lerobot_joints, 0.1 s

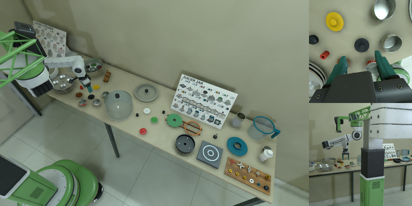R joints -75 73 103 125 -68 -88 -33, 644 49 930, 4 -1 -100, -33 -94 0, 66. Torso joints 485. Base. Camera 19 -814 1977, 56 25 -79, 45 -89 4
{"j1.pos": -74.8, "j2.pos": 73.3, "j3.pos": 102.8, "j4.pos": 125.5, "j5.pos": -67.6, "j6.pos": -87.6, "j7.pos": -33.4, "grip.pos": 70, "t1.pos": 484.7, "forward.pos": 0.0, "left.pos": 0.0, "turn_left.pos": 0.0}

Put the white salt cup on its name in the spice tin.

{"j1.pos": -67.5, "j2.pos": 69.4, "j3.pos": 102.3, "j4.pos": 128.1, "j5.pos": -65.1, "j6.pos": -92.5, "j7.pos": -47.3, "grip.pos": 70, "t1.pos": 484.7, "forward.pos": 0.0, "left.pos": 0.0, "turn_left.pos": 0.0}
